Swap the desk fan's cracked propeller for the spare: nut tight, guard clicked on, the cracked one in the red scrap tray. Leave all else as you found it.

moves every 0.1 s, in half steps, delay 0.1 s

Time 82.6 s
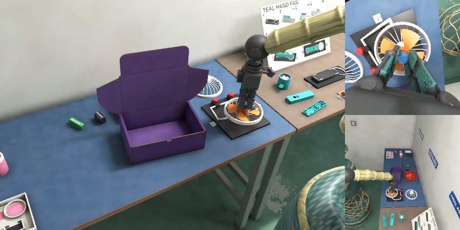C541 R583700498500600500486500401022e676580455

hold
R500498500500478500510
R500498500500452500500
R500498500500426500500
R498500500500406500500
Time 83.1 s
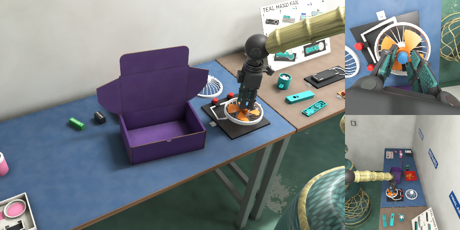C541 R583699498500600500508500400032e678582456

R498500500500396500500
R500502500500396500500
R500500500500396500500
R500500498498396500500
R500500498498396500500
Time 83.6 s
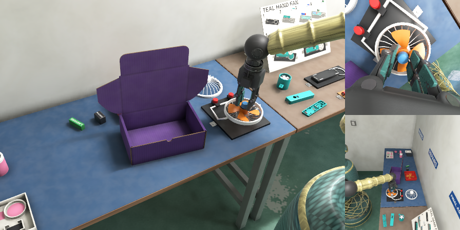C541 R583699498500600500588500452033e690595469

R500502500500396500500
R498500500500396500500
R498500500498394502500
R500500500498396502500
R500500500500398500500
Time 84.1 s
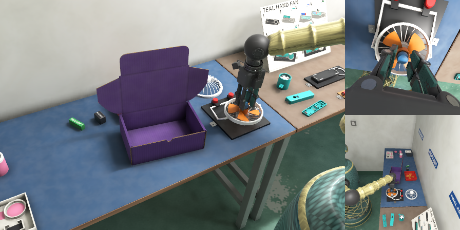C541 R583699498500600500587500549033e696608477

R498500498500396500500
R498500498500396500500e513544524
R500502500498396500500
R500502500498396500500
R498500498500394500500
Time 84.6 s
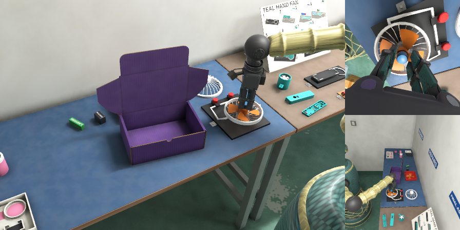C541 R583699498500600500506500600033e700620483

R498498498500396502500
R500500500498396500500
R500500502498396500500
R498500500498396500500
R498500498500396500500
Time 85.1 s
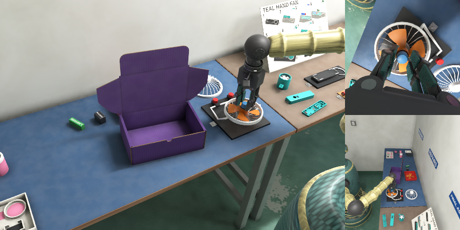C541 R583699498500600500419500559033e702628487

R500500498500394500500
R500500500500400500500
R500500500498418500500e504526511
R498500500498444500485
R498500500500492500500
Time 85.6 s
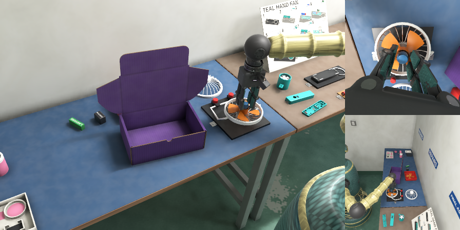C541 R583699498500600500403500474033e703635490

R498500498500536500500
R498498498500572500500
R498498498502596500500
R498498498502604500494
R498498498500604500500
